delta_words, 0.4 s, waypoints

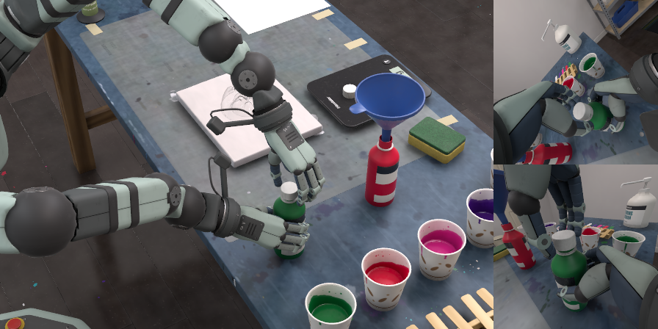R 41 1030 945, 53 58 62, 75 1 -66, 45, tips 12 9 105, 18 65 105, 4 67 105, -11 66 102. L 41 956 945, 0 100 0, -68 0 73, 43, tips 13 -11 104, 18 -67 106, 4 -67 105, -10 -67 102. Camera 1104, -2 69 73, 100 3 0

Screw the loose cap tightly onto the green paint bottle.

R down 3 tipaway 0 close 14t500540487i499477494m500486496r501494499 L right 1 down 1 ccw 46 open 1t500500500i500500500m500500500r500500500
